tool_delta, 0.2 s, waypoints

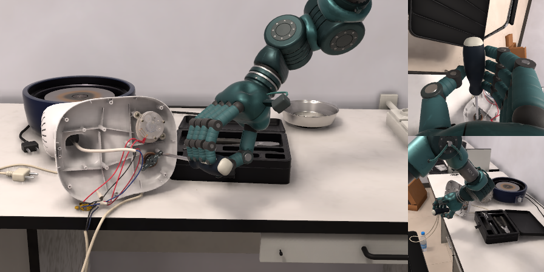R 20 382 987, -53 70 -48, -70 -68 -21, 24, tips 0 -23 145, 35 19 146, 12 19 146, -12 18 146, -35 16 146. Camera 510, 1 33 94, 100 -2 0

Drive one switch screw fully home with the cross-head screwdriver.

R499499500486500500485t500527489i500488496m500486495r500489496l500490496
